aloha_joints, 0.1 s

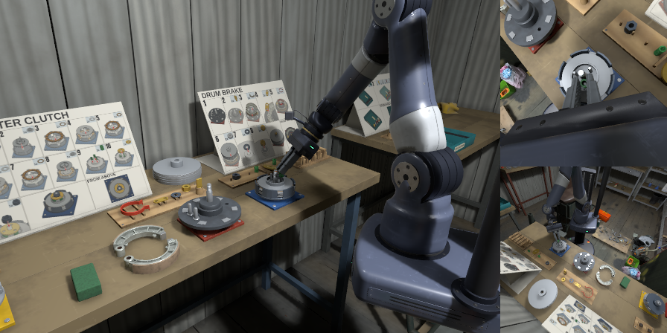R joints 40 28 112 57 46 62, 433 -136 91, 50 36 -78, 59 -81 0, 13. Torso joints 499. Base. Camera 118 814 517, 37 -84 -39, -91 -41 1
[0.695, 0.482, 1.946, 0.987, 0.805, 1.077, 0.12, 0.499, 0.000, 0.000, 0.000]

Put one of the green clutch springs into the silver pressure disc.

[0.696, 0.509, 1.951, 1.011, 0.788, 1.041, 0.00, 0.499, 0.000, 0.000, 0.000]
